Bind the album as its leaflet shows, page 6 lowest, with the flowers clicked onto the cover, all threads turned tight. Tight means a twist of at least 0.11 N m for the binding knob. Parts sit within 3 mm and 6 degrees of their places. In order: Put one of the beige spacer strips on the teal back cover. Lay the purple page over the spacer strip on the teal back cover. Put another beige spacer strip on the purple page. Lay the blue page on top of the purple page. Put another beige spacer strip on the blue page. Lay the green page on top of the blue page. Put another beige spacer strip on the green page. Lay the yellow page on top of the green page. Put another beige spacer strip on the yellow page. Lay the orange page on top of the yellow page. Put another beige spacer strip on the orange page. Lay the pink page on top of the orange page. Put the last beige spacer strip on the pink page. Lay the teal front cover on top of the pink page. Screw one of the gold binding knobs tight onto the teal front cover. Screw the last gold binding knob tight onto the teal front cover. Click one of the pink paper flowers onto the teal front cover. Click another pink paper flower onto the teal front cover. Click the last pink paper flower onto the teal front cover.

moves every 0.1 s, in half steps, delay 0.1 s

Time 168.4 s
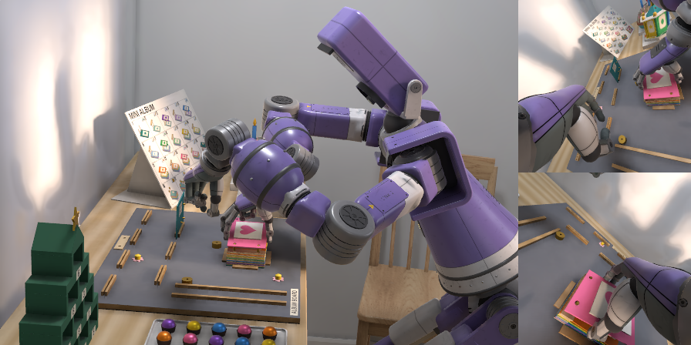C517 R506676694498599511400497507084t514498624i524598625m506597625r490543556e523617762 L481649651501600500553499415006t517468606i518437608m507457574r490460566e548634597

R500506500
R499504502
R499504502
R499504504496500501500
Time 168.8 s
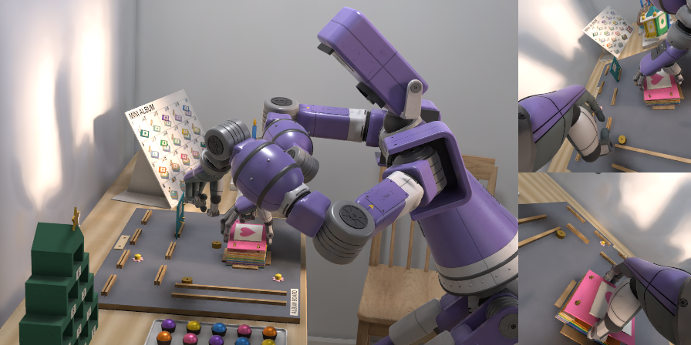C517 R506678695498599511400497507084t514498624i524598625m506597625r490543556e523618762 L481649651501600500553499415006t517468606i518437608m507457574r490460566e548634597

R501506504489500501500e502502523
R501510502483500502500
R499510502483500502500
R500506500490500499500 L500500500
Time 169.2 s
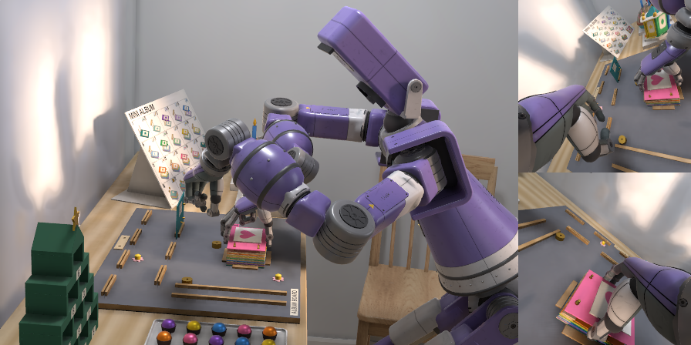C517 R506679695497600502400497507084t514498624i524598625m506597625r490543556e523619765 L481649651501600500553499415006t517468606i518437608m507457574r490460566e548634597

hold
hold
hold
R500502500498500501500
R499506502496500501500
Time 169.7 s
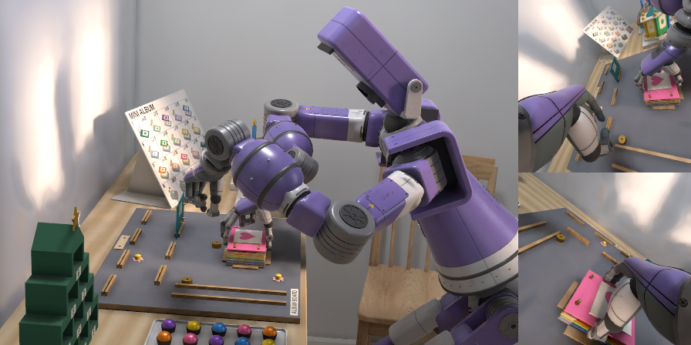C517 R506680695498600500400498507084t514498624i524598625m506597625r490543556e523620768 L481649651501600500553499415006t517468606i518437608m507457574r490460566e548634597

R501508502494500500500
Rt502513501i499491501
hold
R500502500
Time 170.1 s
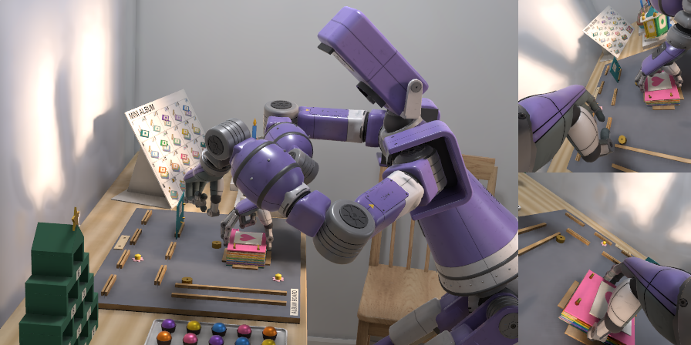C517 R506680695497600496400497507084t514498624i524597625m506598625r490543556e524621769 L481649651501600500553499415006t517468606i518437608m507457574r490460566e548634597

hold
Rt501510501i500494501m500497500 L497502503500498500500t500503500i500497500
R500504500t500503500i500498500m500499500 L480512519500490500500t499508502i499493500
Rt500499500i500501500m500501500 L459524537500480500500
